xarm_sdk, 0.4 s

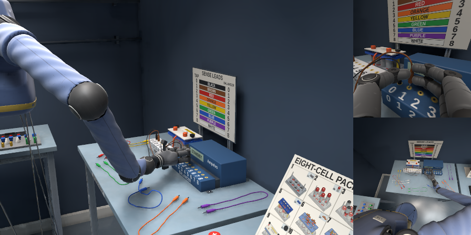R 781 -365 99, 88 46 -5, 46 -89 0, 2, tips 0 -15 159, 15 8 160, -15 11 161. Base. Camera 89 -1854 690, 39 89 -25, 91 -41 -2
arm.set_servo_cartesian([781.3, -364.9, 98.8, 177.4, -86.9, 30.2])
arm.set_gripper_position(10)
arm.move_thumb(0.0, -14.7, 159.1)
arm.move_index(15.2, 8.4, 160.2)
arm.move_middle(-15.2, 10.6, 160.8)
base.move(0.0, 0.0, 0.0)

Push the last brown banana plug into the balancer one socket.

arm.set_servo_cartesian([786.6, -361.6, 92.0, 178.0, -86.8, 29.5])
arm.set_gripper_position(0)
arm.move_thumb(0.0, 0.4, 149.0)
arm.move_index(15.2, -2.6, 153.1)
arm.move_middle(-15.2, -3.5, 152.8)
base.move(-0.1, 0.0, 0.0)
